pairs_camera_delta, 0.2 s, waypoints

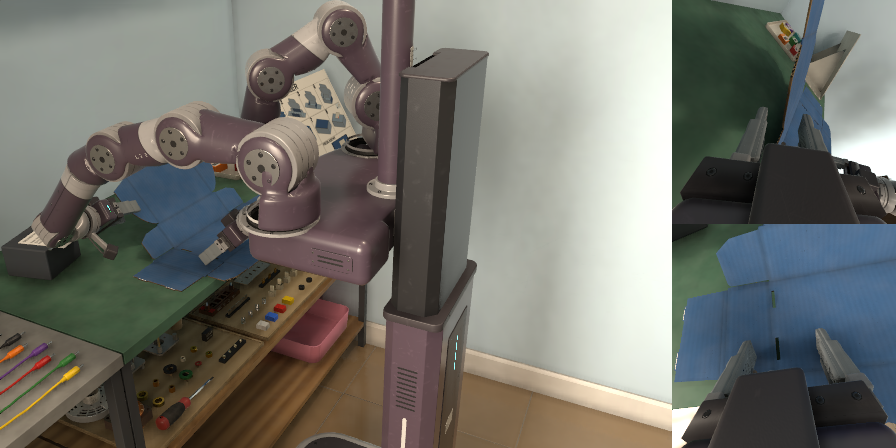R -279 59 1483, -66 47 58, 43 -40 81, 79. L -487 -27 1467, 34 -16 93, 80 -48 -37, 42. Base. Camera 731, 0 -90 -44

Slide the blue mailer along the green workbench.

R: position x=+0 y=+1 z=+0 rotation rx=+0.0 ry=+0.0 rz=-0.1 | L: position x=+15 y=-8 z=+29 rotation rx=+0.4 ry=-0.3 rz=-0.6 grip=-3
